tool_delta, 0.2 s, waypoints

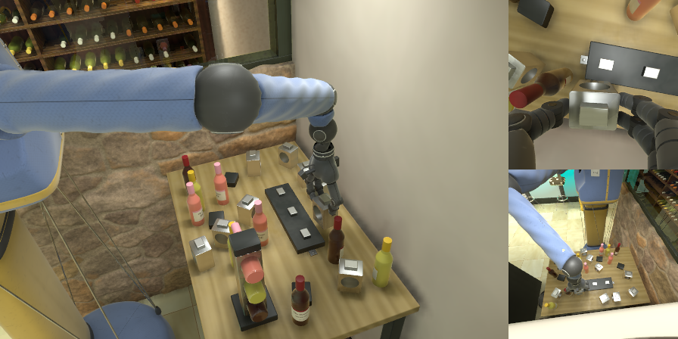R 155 841 898, 5 100 -3, -41 5 91, 62, tips 0 -42 177, 15 42 178, -15 43 178. Base. Camera 1010, -5 61 79, 100 8 0

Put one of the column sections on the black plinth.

R539518509498503507485t500522495i500481497m500482497 B500500500
